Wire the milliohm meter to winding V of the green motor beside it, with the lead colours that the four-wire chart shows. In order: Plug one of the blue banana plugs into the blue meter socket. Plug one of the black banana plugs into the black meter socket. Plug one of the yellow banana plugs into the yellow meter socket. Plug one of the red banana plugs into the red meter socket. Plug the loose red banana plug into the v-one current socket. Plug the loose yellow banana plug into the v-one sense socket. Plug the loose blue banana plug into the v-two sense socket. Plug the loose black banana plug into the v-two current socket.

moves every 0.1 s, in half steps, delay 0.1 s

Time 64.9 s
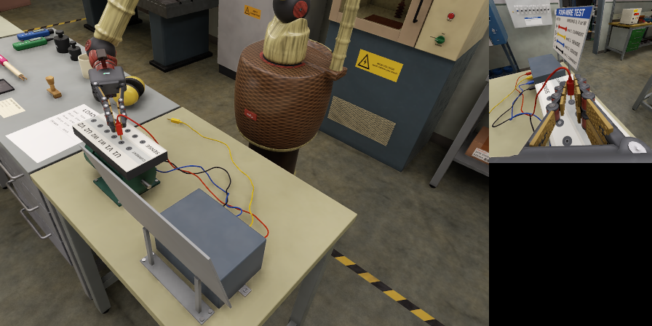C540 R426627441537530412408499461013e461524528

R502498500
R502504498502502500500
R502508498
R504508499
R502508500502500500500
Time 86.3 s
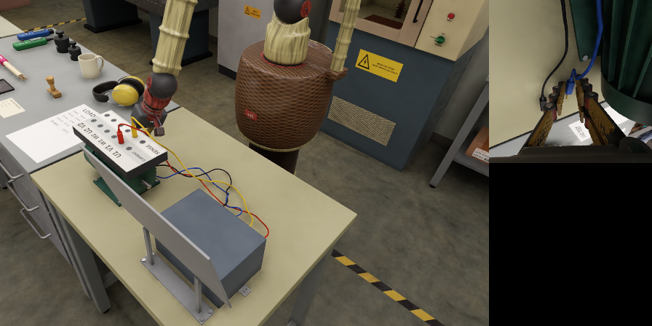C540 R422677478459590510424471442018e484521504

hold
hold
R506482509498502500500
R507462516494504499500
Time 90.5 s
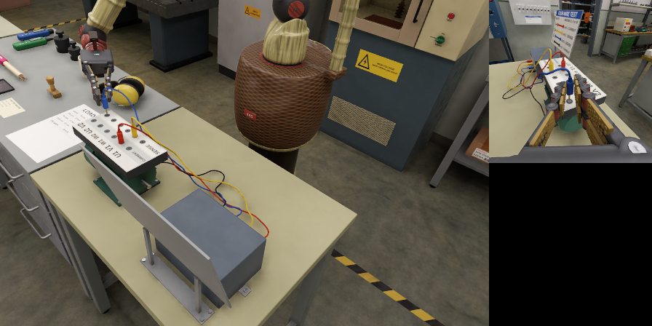C540 R407628473534527410408489462014e453530548

R502510500
R504508501
R504508501502500502500
R504508499
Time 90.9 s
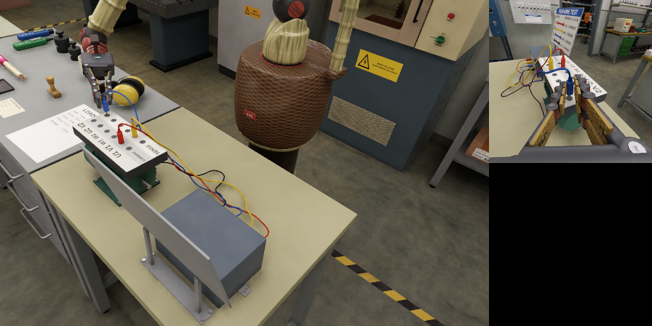C540 R407630473534527410408489462014e452532548

R504510499504500501500
R504512499
R506514499
R506514499
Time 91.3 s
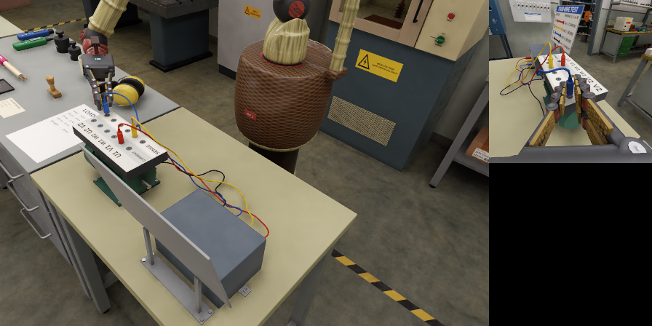C540 R407632473534528410408489462014e451533548

R506516499504500501500
R506520499506500501500
R508524500508500502500
R508528500
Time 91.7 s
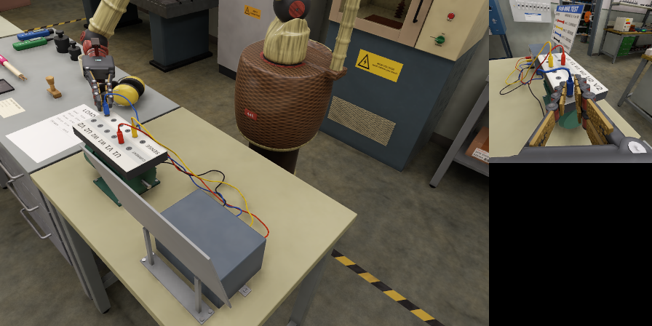C540 R407632473534528410408488462014e451534548

R508534500
R509538498510498500500
R500498498500500500500
hold
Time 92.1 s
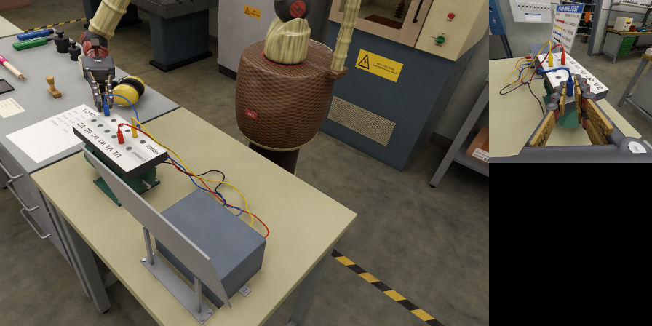C540 R407634473534528410408489462014e450535547

hold
hold
hold
hold
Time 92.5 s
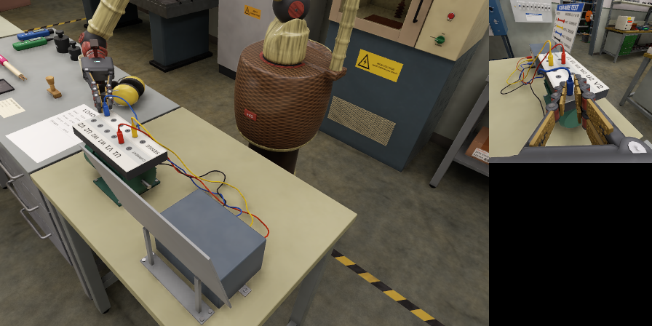C540 R407634473534528410408490462014e451534547

R500488500
R500486500
hold
R500484500
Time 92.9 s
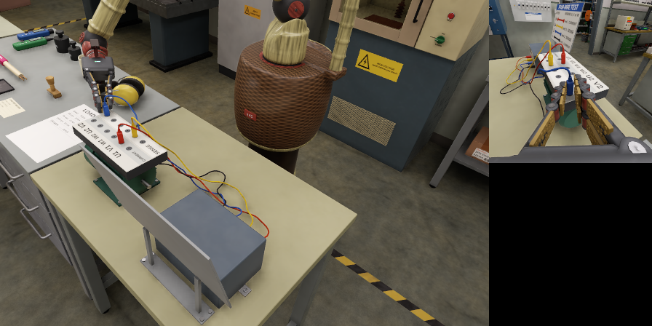C540 R407634473534528410408489462014e451534548

hold
hold
R504492501
R506500501498502502500
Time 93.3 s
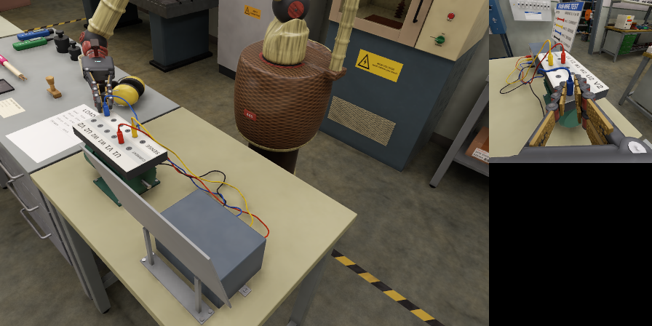C540 R407633473534529410408489462014e451533548

R508506500500500502500
R508514500502500502500
R508522500504498501500
R509528498506500501500
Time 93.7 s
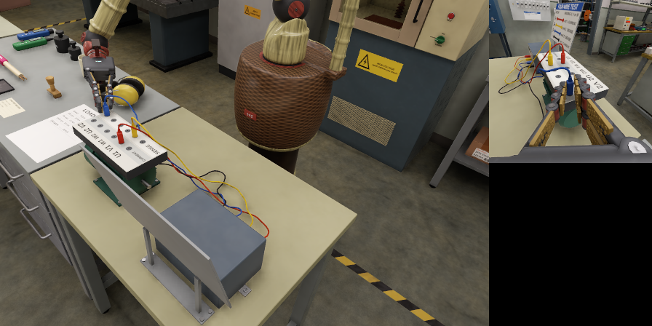C540 R407633473533528410408488463014e451533548

R509530498
R509528498
R508520500502500500500
R506512501496500501500
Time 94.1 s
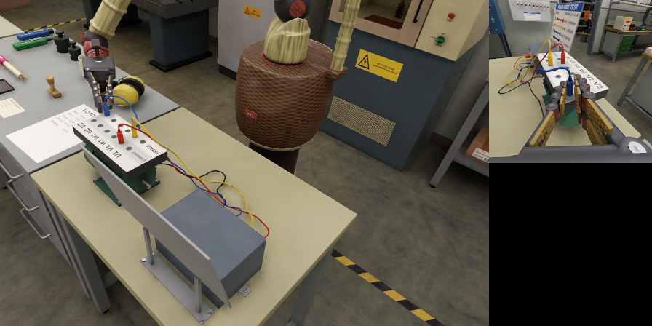C540 R407634473533528410408488463014e451535547

R504506501
R504500501
R504498501
hold
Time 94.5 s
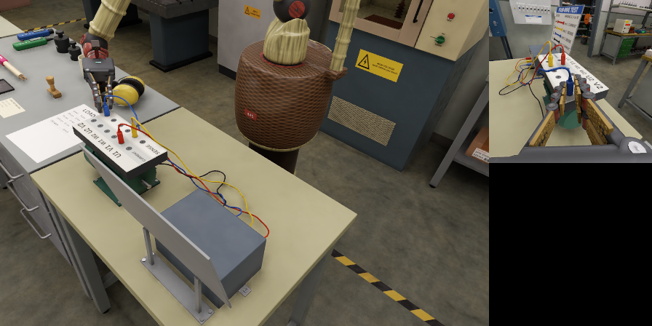C540 R407634473534526410408489462014e450535548

hold
R504502501
R504506501
R504508501
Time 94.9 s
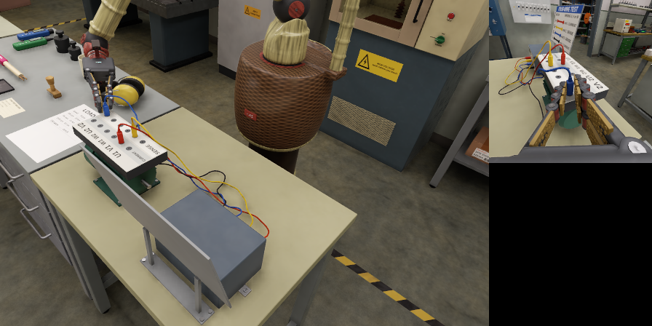C540 R407634473534526410408488462014e451535548

R504508501500500502510
R504508499500500502505
hold
hold
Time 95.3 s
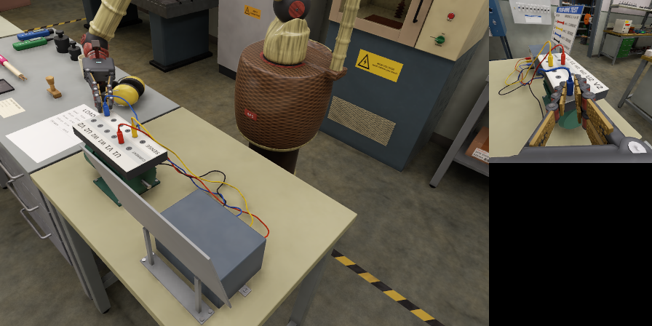C540 R407634473534526409408488462014e450535548

hold
R506498501
R505496505502500500514
R498488518
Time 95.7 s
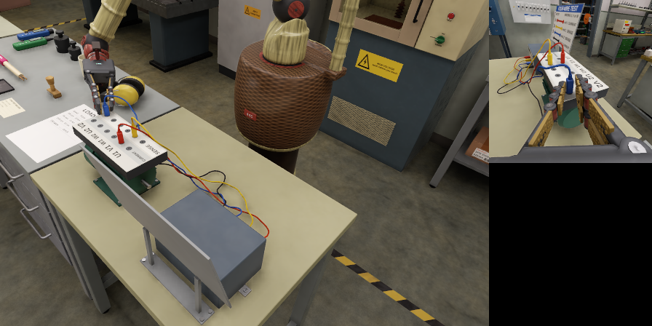C540 R407635473533526409408487463019e450536548

R491480535504498503500
R489480555511496504500
R493486564525492509500
R505498556540488512500
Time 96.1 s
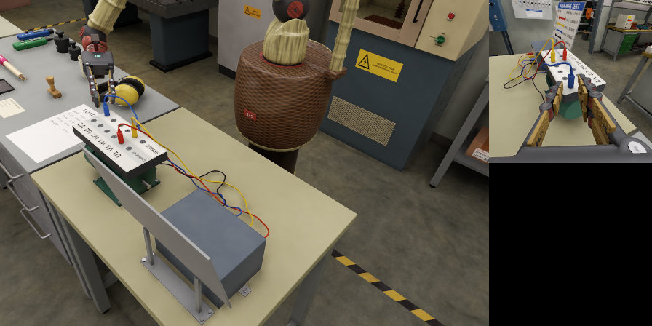C540 R405632482534532412409488460033e451533551

R518506542556486517500
R528516534565486519500
R532518533569488520500
R535526527569492522500
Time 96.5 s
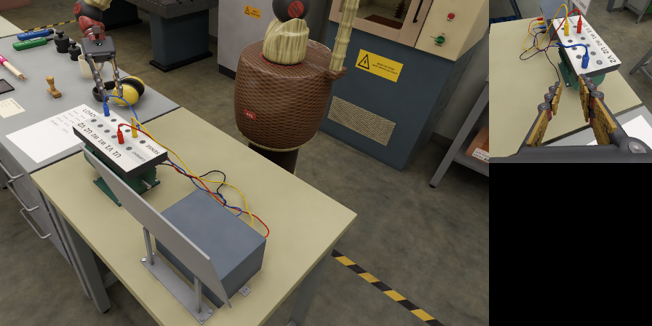C540 R408635491536566434414496449033e458519550

R536530522568496528500
R540536514563496531500
R543540509558498534500
R545546507552496537500
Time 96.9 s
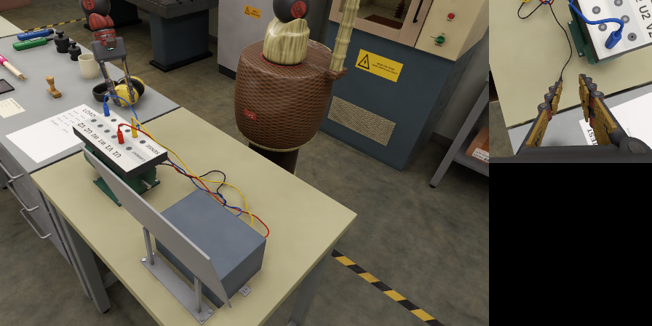C540 R415642495522593472415504447033e471506541

R546548505547496540500
R544552503541496539500
R543558500537498538500
R539564498534500533500
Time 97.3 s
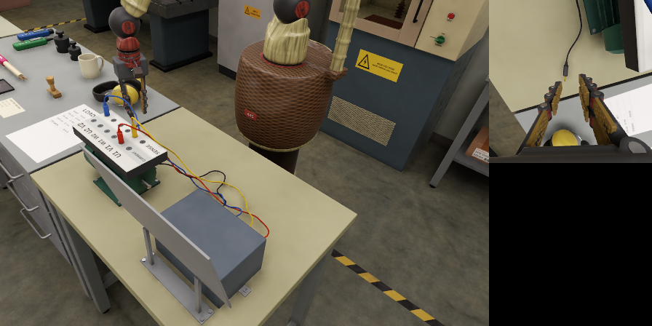C540 R424653496496600503416498447033e482502529

R532568492531504531500
R518566491522506525500
R507560493513504517500
R502542498507502507500
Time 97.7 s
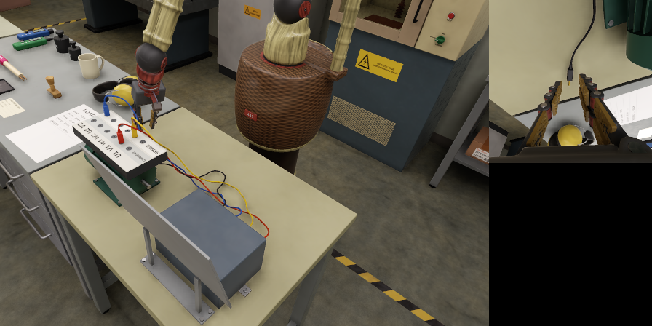C540 R429667494478595522415492448033e486510515

R502524502
hold
hold
hold
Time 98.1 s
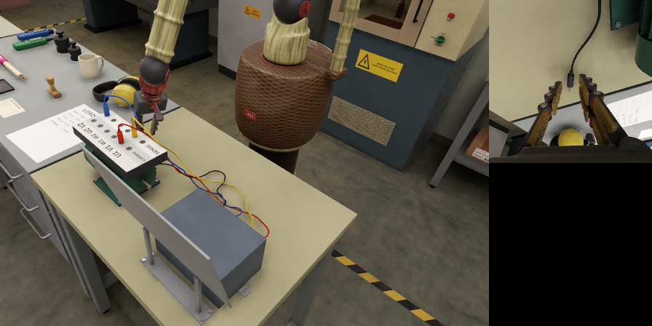C540 R428672494476594524415492449033e485515511

R502498500
hold
hold
hold
R501498504
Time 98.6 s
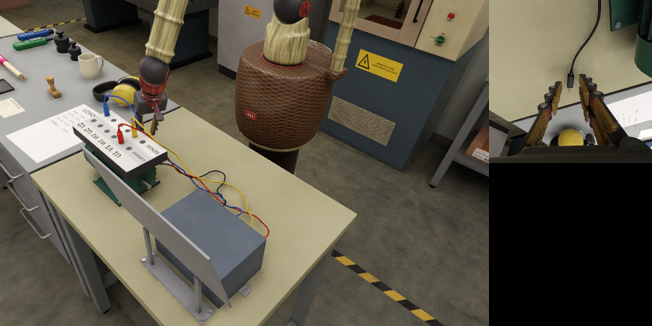C540 R429672494476594524415492448033e485516511

hold
hold
hold
R500506502
R498514502500498500500
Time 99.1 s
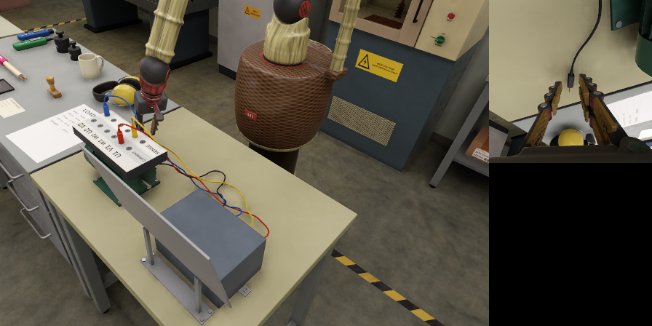C540 R428672494476594524415492448033e485516511

R498522502
R498520500
R500516502
R502510502500500500467
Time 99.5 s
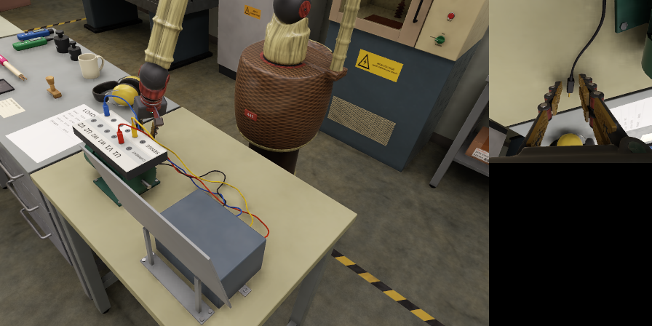C540 R428677494476594524415492448033e483519510

R502504502
R502504502
hold
hold
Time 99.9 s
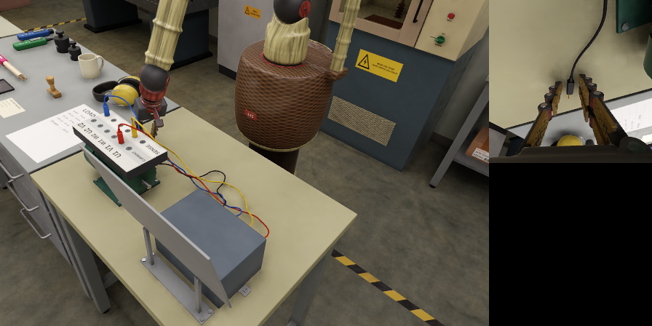C540 R428678494476594524415491448031e482520509

hold
hold
hold
R509502506
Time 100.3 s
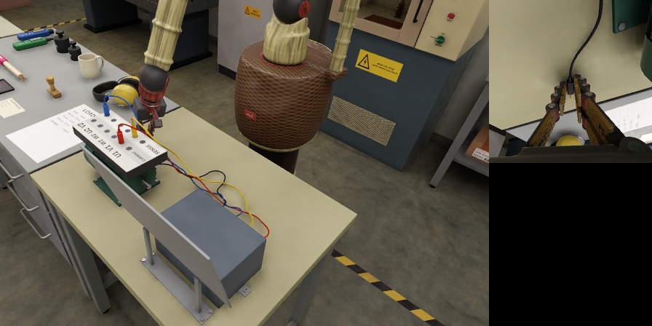C540 R427678494475594523415491448014e482520510

hold
hold
R509484506500498498500
R513464507499498496500
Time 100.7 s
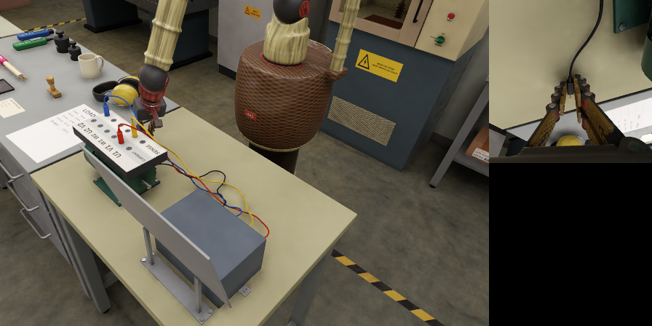C540 R427678494476594524415491448013e482520509

R510436502493496493500
R509418504493494486500
R502406502490494480500
R494400501487496475500
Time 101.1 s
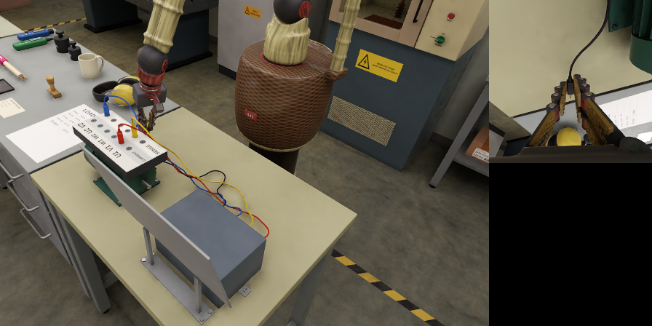C540 R429665495481596519417494445013e486511515

R487398495483500472500
R485396491481504472500
R486398489477506471500
R486398489475508471500
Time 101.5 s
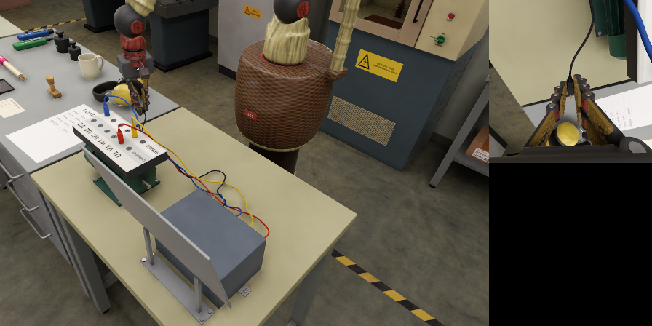C540 R427645494499600507416503446013e488499525

R484398491471508472500
R481396492469508471500
R478396489469506471500
R475398481469504469500
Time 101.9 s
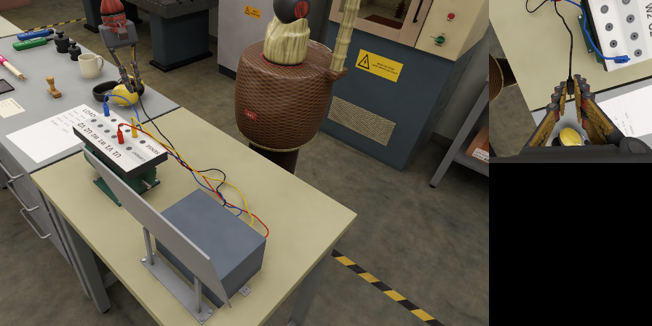C540 R423624492518597487415509449013e487494535

R478408459469500469500
R479418441467498471500
R473436442464498474500
R462454454459498480500
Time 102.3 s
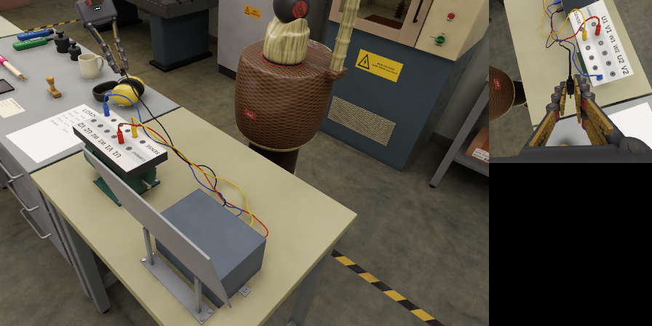C540 R418607483537587467417515446013e481496539

R448478475454498485500
R439498490451498488500
R440516484454498487500
R447528469456496483500
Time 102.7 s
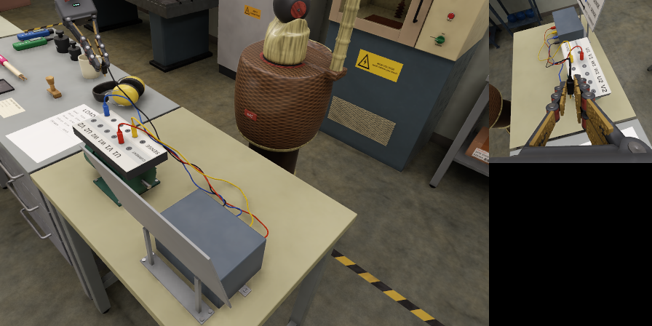C540 R407604478546569444420506441013e468507542

R462540454461494480500
R477548451463492480500
R491556455469492482500
R499560463475494483500
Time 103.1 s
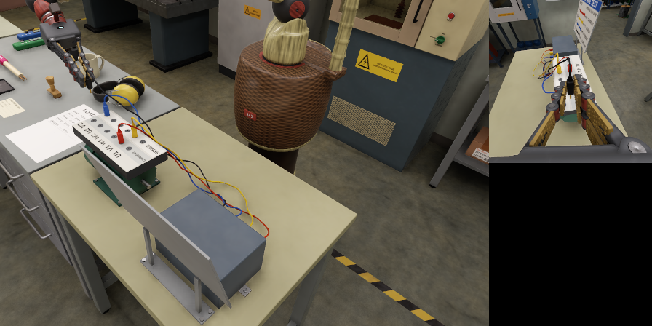C540 R399613469558545432424500435013e452530540

R505560476482496486500
R507552485489498494500
R505534493495498497500
R505518497
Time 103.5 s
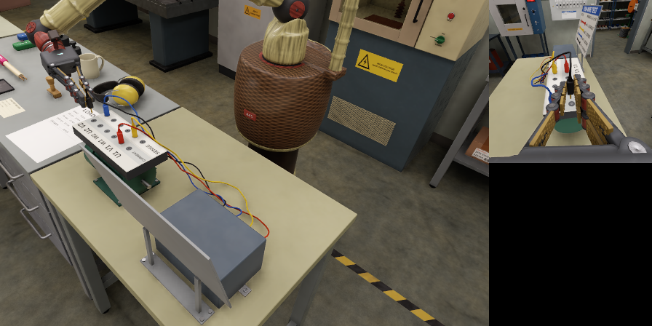C540 R398625464563533430426499433013e445550537

hold
hold
hold
hold
hold
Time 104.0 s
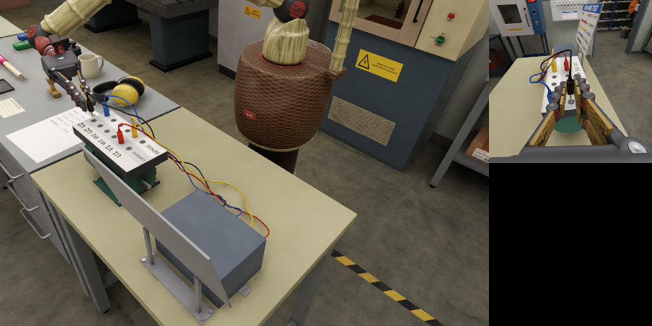C540 R398627464564532430426499433013e444553537

R506496501
hold
R506496499
hold
hold
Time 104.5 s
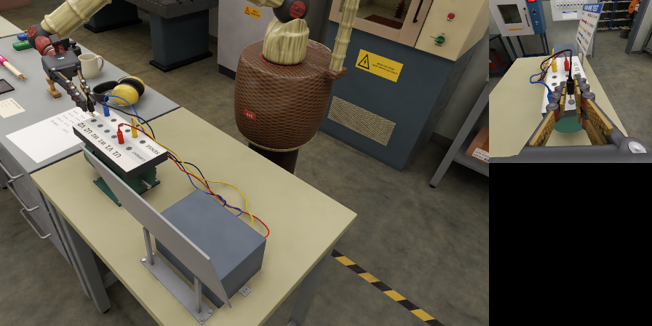C540 R399627464564532430426499433013e444553537

R504496501
R504498501
R504502501498500502500
R504506501
R502508500
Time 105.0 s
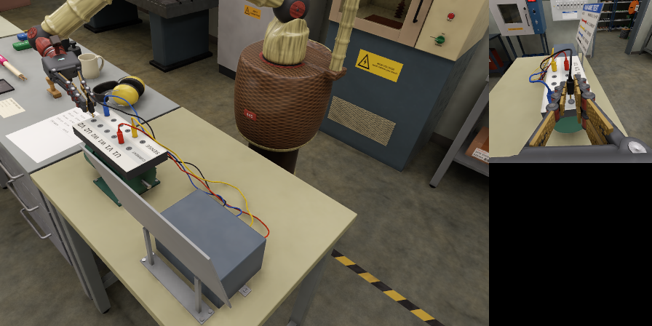C540 R399627464564532430426498432013e444553537

R502508500
R504508501
R504506501
R506506501
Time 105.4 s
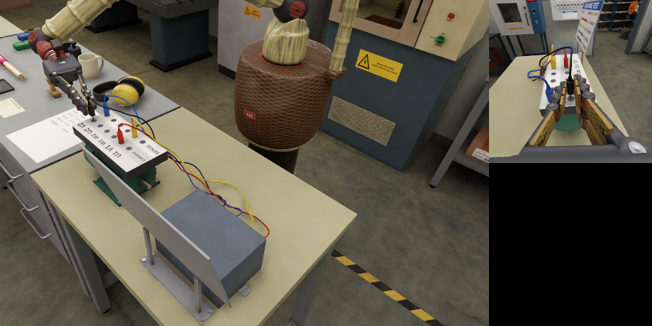C540 R399630464564532430426498433013e444555537

R506508501502500500500
R506510501
R506510501502500500500
R506512501
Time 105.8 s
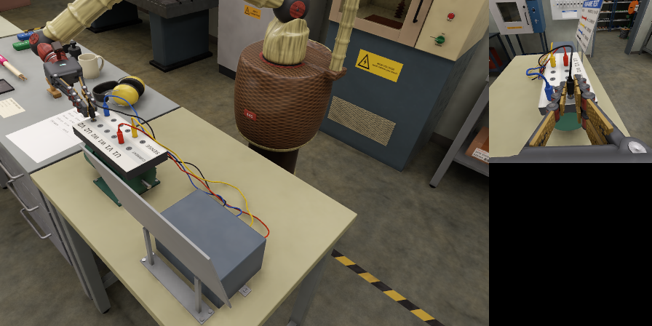C540 R399632464563532430426498433013e443556537

R506514501504500501500
R506514501
R506516501
R508520502505500503500
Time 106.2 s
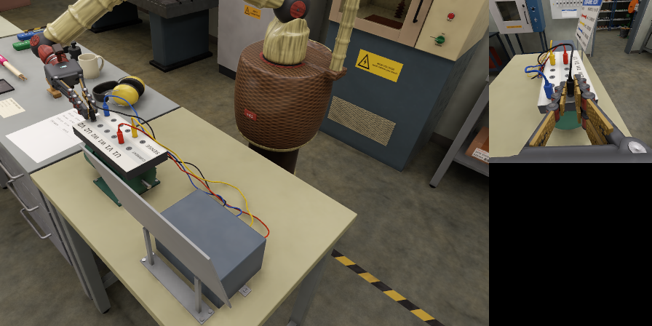C540 R399633464563532430426498433013e443557537

R508522500
R508522500
R508524500
R508530500508500502500
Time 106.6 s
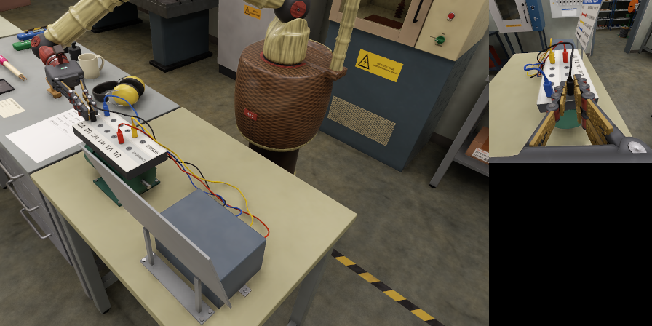C540 R399634464563533429426498433013e443558536

R508534500510500502500
R510540500
R510544500511500504500
R500498498500500500500
